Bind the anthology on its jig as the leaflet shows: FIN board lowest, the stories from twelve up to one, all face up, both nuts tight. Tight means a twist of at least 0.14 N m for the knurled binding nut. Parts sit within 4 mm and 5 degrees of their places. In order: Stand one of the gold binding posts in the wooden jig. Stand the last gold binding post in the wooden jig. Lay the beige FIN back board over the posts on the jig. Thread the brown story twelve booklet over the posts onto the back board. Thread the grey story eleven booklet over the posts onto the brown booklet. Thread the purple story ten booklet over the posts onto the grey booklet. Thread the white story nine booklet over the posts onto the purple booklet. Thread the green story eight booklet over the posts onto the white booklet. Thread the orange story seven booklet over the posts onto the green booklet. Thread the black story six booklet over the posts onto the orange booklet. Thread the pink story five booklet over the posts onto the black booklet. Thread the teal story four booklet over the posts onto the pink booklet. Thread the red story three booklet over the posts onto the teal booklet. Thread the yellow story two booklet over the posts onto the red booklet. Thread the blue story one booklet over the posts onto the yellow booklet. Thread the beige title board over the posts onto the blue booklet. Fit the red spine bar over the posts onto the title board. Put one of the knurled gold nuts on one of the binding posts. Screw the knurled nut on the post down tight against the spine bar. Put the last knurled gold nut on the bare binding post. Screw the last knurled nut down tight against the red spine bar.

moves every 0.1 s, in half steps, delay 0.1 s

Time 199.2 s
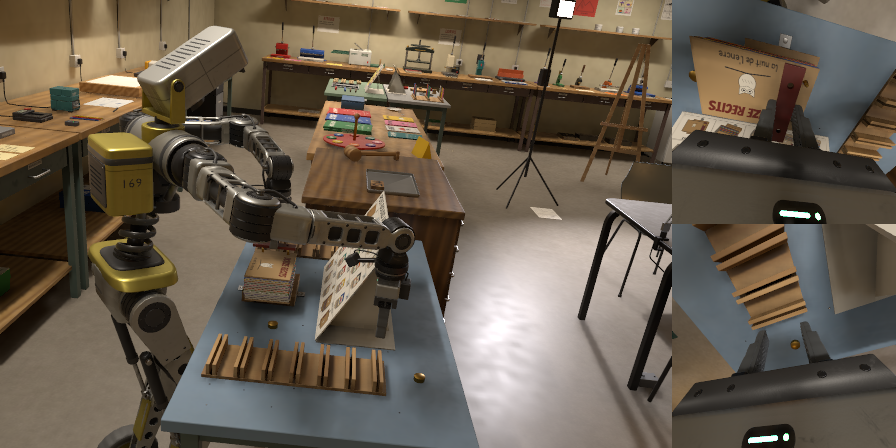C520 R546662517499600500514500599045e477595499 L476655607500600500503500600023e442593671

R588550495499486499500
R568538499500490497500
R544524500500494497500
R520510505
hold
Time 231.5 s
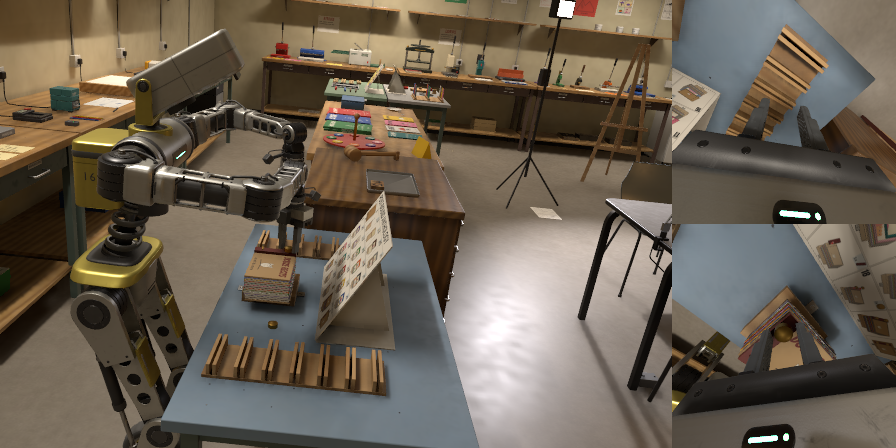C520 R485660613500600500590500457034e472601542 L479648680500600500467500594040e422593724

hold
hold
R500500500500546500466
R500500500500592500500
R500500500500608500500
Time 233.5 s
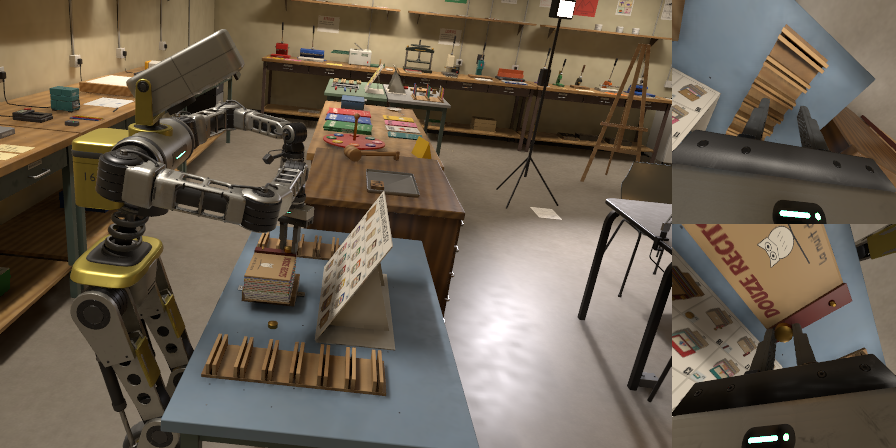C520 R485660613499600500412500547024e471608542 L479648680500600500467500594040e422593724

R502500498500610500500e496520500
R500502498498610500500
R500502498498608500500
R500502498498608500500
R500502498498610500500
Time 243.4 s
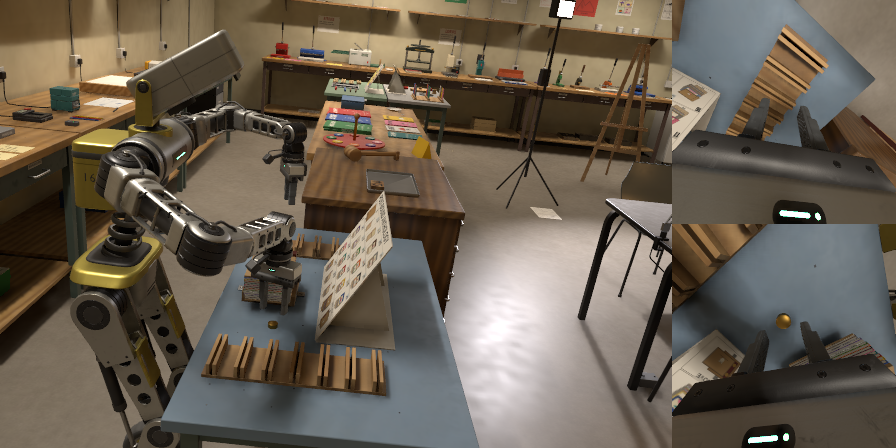C520 R481678558500600500407500537045e452612493 L479648680500600500467500594040e422594724

R502542502
R500528500
R500514500
hold
hold
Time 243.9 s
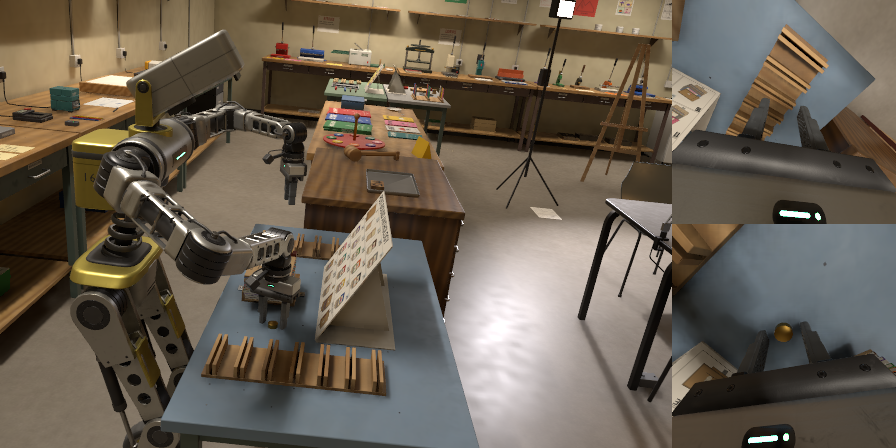C520 R482687558500600500407500537045e452616494 L479648680500600500467500594040e422594724

hold
hold
R500500500500500500460
R500500500500500500460
R500500500500500500469
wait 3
R500488500
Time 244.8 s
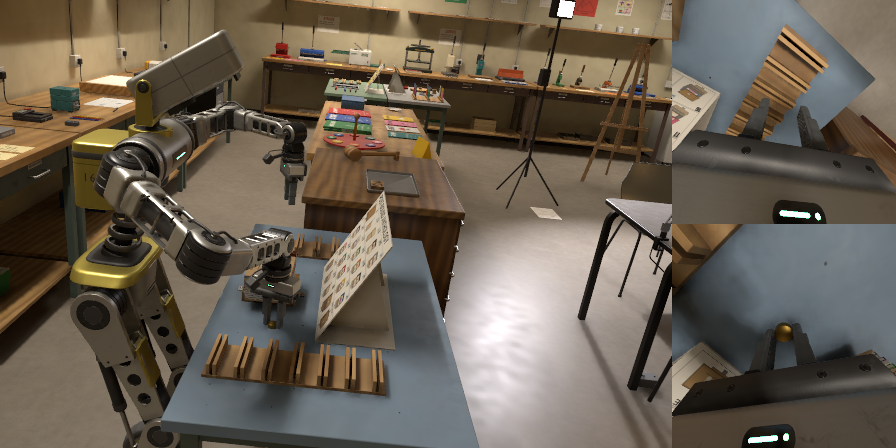C520 R482687558500600500407500537024e452616494 L479648680500600500467500594040e422594724

R500468500
R501436508500490500500
R504400520500470500500
R505376537500442500500
R505368555500412500500
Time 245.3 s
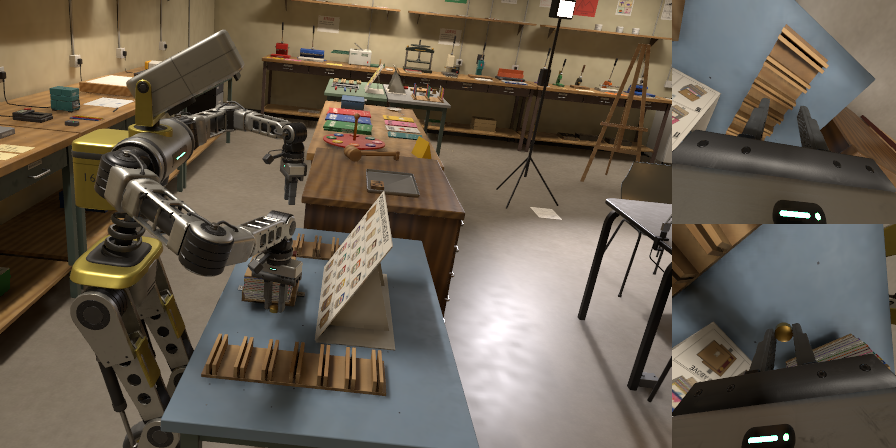C520 R482673560501600500404501527024e454610494 L480648680500600500467500594040e422594724

R504372565500396500500
R500380568500392500500
R496396568500390498500
R494414568500390498500
R490434567500390500500
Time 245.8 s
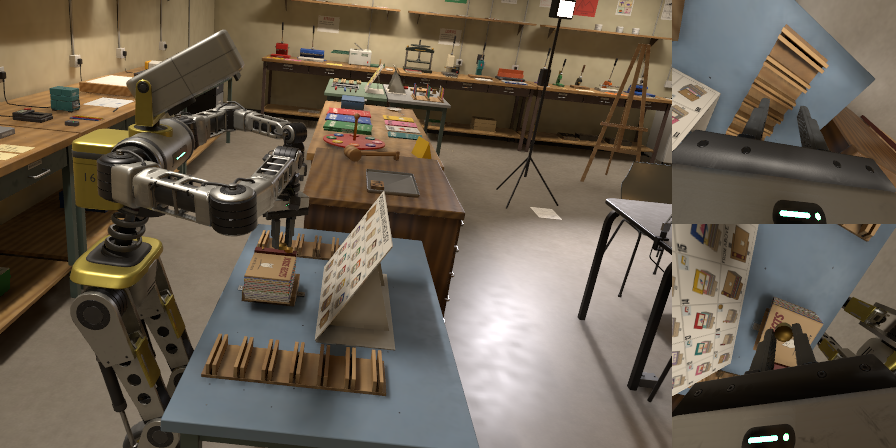C520 R482639577501600501422502437024e464594507 L480648680500600500467500594040e422594724

R486456567500390500500
R482480565500390498500e518482562
R480500564500390498500e513476555
R476522562500390498500e511490553
R472542562500390500500e511514553
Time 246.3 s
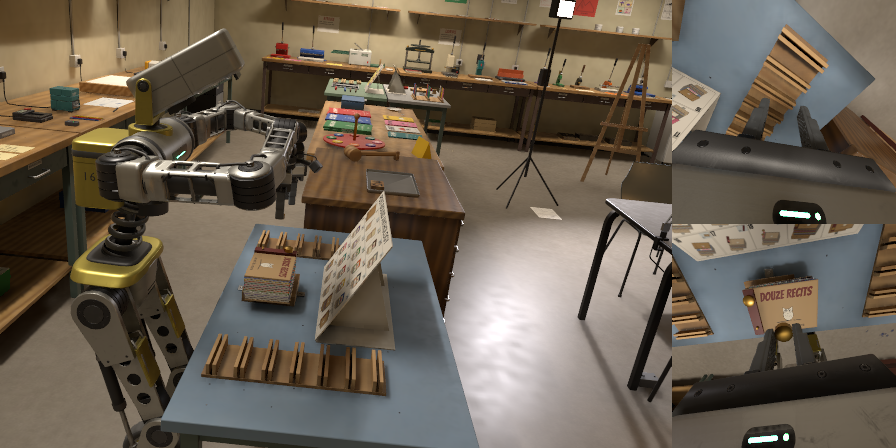C520 R478629596500600501517501401024e470587524 L480648680500600500467500594040e422593724

R468558559498390500500e511534557
R467570557498390500500e509542557
R467566549500406500500e506538547
R475550534500432500500e501522532
R486530519500460500500e500512520
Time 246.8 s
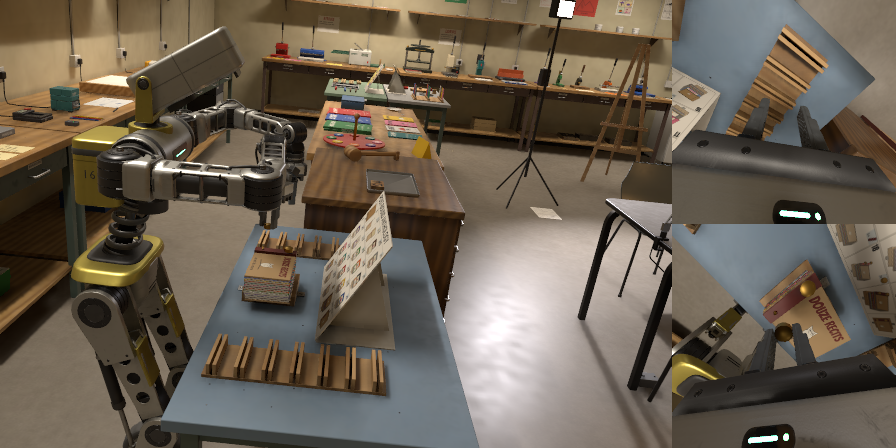C520 R469645611500600500592500462024e472595539 L479648680500600500467500594040e422593724

R495510508502484500500e499506506 Le500494498
hold
R500500498500500500500
hold
hold
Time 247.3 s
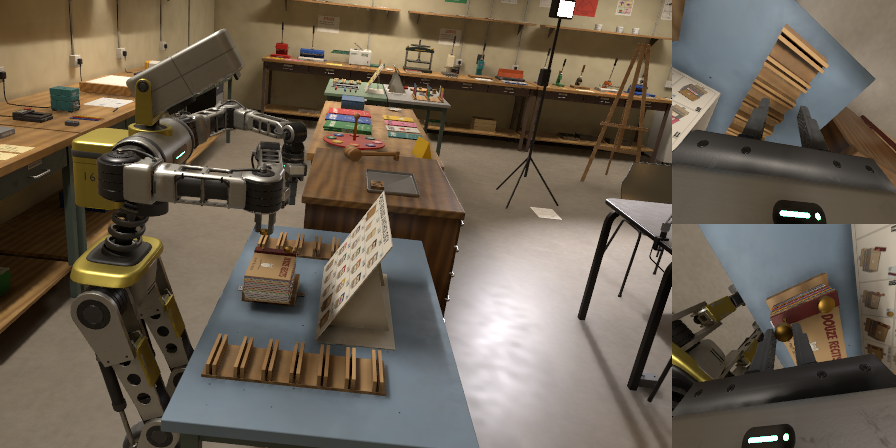C520 R468649614500600500598501480024e472597542 L480648680500600500467500594040e422593724

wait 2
R500506500
R500514500
R500526498
R500536498
R498532498
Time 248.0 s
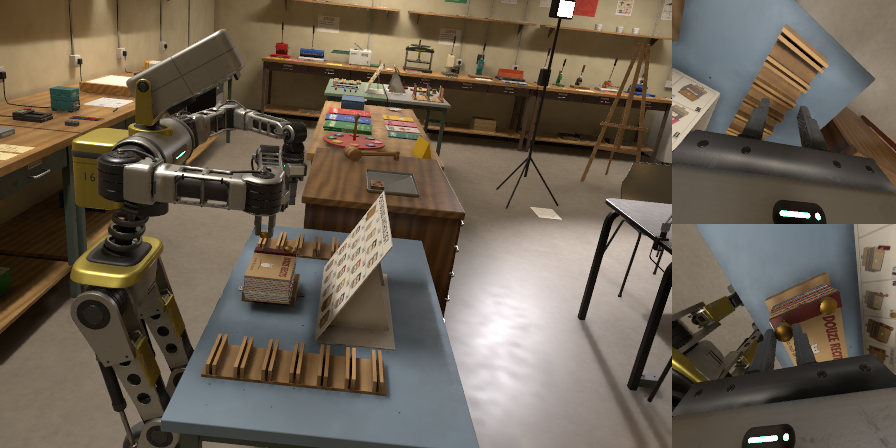C520 R468652614500600500598500479024e472598542 L479648680500600500467500594040e422593724

R500522498
R500516500
R500510500
R500506500
R500504500
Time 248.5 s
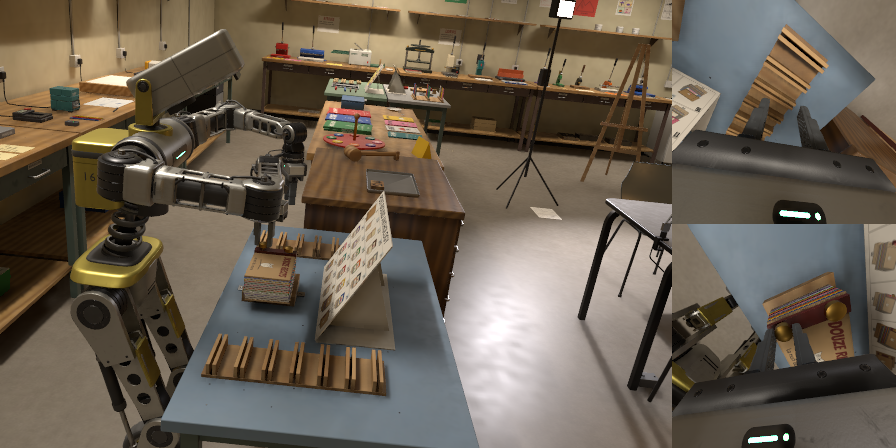C520 R467658613499600500598501479024e472602541 L480648680500600500467500594040e422593724

hold
hold
R500500500
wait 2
R500500500500550500500
R500500500500598500500
R500500500500614500500
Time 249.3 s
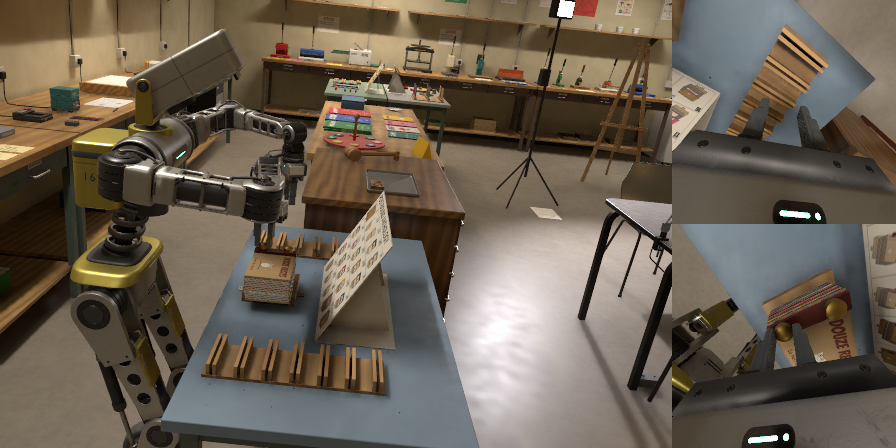C520 R468659613500600500593500465024e472602541 L479648680500600500467500594040e422593724

R500500500500616500500
R500500500500616500500
R500500500500614500500
R500500500500614500500
R500500500498616500500
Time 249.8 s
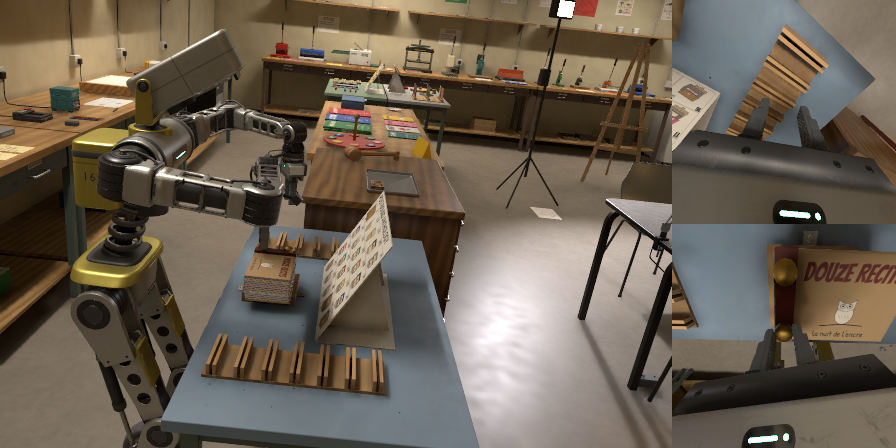C520 R467659614500600501511501401024e472604541 L479648680500600500467500594040e422593724

R500500500498616500500e498516504
R500502500500616500500
R500502500500616500500
R500502500498616500500
R502502500498616500500
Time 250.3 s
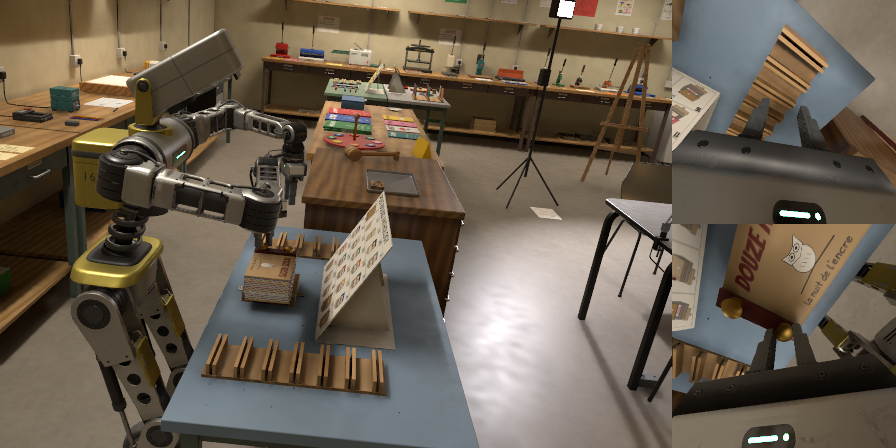C520 R467659614500600501416501445024e471608541 L479648680500600500467500594040e422593724

R502502500500616500500
R500502500500616500500
R500502500500616498500
R502502500500616498500e496520502
R502502498500616500500
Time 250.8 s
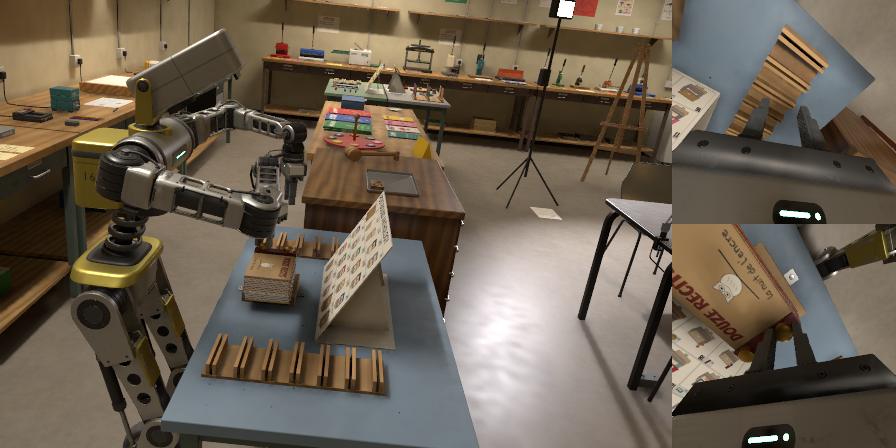C520 R468659614500600500414500551024e471611542 L479648680500600500467500594040e422593724

R500502498500616500500e498508502
R500502498498616500500e502492500
R500502498498614500500
R500502498500614500500
R500502498500616500500e498506500
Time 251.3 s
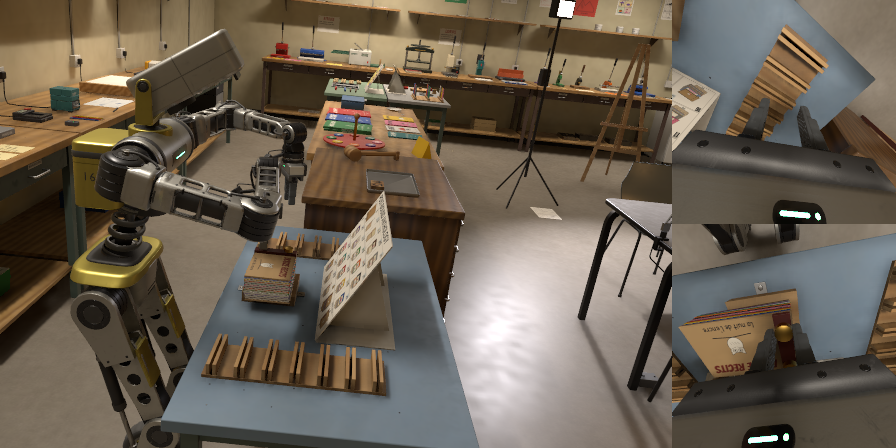C520 R468659614500600500506500600024e470613542 L479648680500600500467500594040e422593724

R500502500498616500500e502492500
R500502500498616500500
R498502500500608500500
R500502500500568500500
R500502500
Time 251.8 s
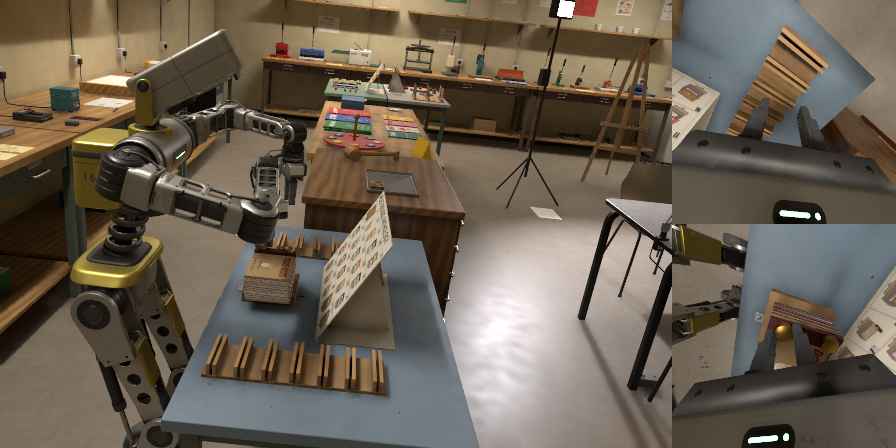C520 R468659613500600500591500541024e470614542 L479648680500600500467500594040e422593724

hold
hold
R500502500500454500510
R500502500500408500500
R502500500500390500500
